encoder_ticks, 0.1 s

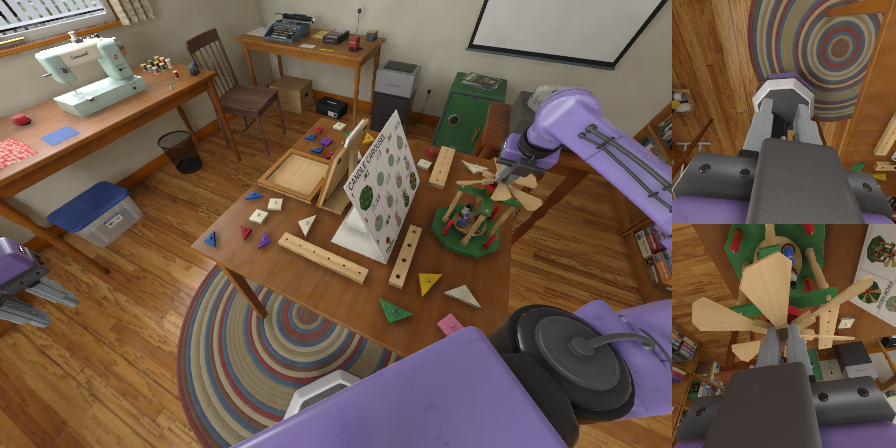R joints 83 108 108 109 -66 -106 -97, 377 -603 1021, 24 -26 -94, 75 66 1, 11. L joints 131 77 67 119 61 127 -154, 400 329 1051, 0 0 -100, 50 -87 0, 27. Torso joints 717. Base. Camera 107 -29 1428, 57 -24 -79, -39 -92 0
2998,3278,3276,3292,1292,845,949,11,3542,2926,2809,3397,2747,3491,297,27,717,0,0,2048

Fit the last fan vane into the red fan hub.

3000,3283,3266,3293,1287,862,936,7,3541,2926,2809,3397,2747,3490,297,27,717,0,0,2048
